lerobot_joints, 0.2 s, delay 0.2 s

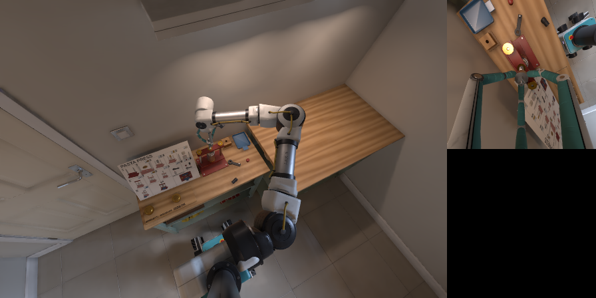R joints 107 44 -111 106 99 -77 -58, 580 -204 303, 0 1 -100, -45 89 0, 26, tips 0 -20 198, 17 10 199, -16 9 198. Torso joints 463. Camera 40 -37 1211, 44 -21 -87, -44 -90 0
{"j1.pos": 106.9, "j2.pos": 43.9, "j3.pos": -111.4, "j4.pos": 105.8, "j5.pos": 98.9, "j6.pos": -77.4, "j7.pos": -58.2, "grip.pos": 15, "thumb_x.pos": 0.0, "thumb_y.pos": -20.0, "thumb_z.pos": 198.4, "index_x.pos": 17.2, "index_y.pos": 10.2, "index_z.pos": 198.5, "middle_x.pos": -16.3, "middle_y.pos": 8.6, "middle_z.pos": 198.2, "t1.pos": 463.4}

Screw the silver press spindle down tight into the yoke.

{"j1.pos": 109.3, "j2.pos": 43.4, "j3.pos": -114.4, "j4.pos": 106.3, "j5.pos": 100.4, "j6.pos": -75.5, "j7.pos": 6.6, "grip.pos": 6, "thumb_x.pos": 0.0, "thumb_y.pos": -4.4, "thumb_z.pos": 193.8, "index_x.pos": -1.8, "index_y.pos": -2.7, "index_z.pos": 190.5, "middle_x.pos": 1.9, "middle_y.pos": -1.2, "middle_z.pos": 191.3, "t1.pos": 463.6}
